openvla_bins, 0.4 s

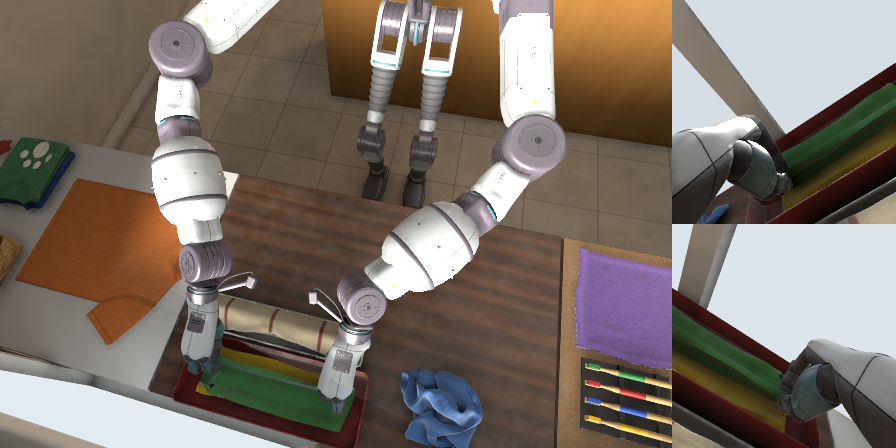R -280 307 972, 0 64 77, -27 74 -62, 0, tips 22 53 153, 29 71 154, 5 66 155. L -1 367 924, 0 64 76, 26 -74 62, 0, tips 20 -47 154, 25 -67 156, 6 -65 156. Base. Camera 1812, -7 -45 -89

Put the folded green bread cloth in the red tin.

128 128 128 128 128 128 34 125 94 138 129 147 134 127 147 132 128 128 128 128 128 128 33 125 162 139 128 100 136 127 107 132 128 128 128
